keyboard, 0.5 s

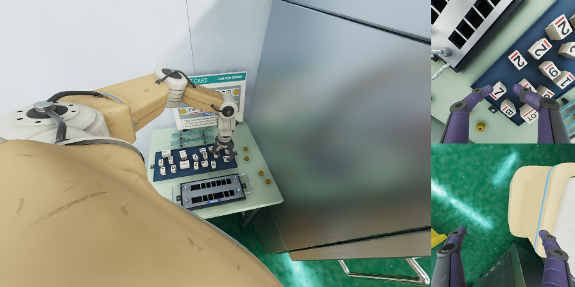R 210 929 -297, 0 100 0, -73 0 68, 126, tips 0 -74 146, 0 74 147. L 38 618 422, 0 100 0, -86 0 51, 35, tips 0 26 146, 0 -25 146. Base. Head 43 50. Camera 1525, 0 77 64, 100 0 0

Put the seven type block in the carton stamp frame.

L> d19 f1 w10 q38
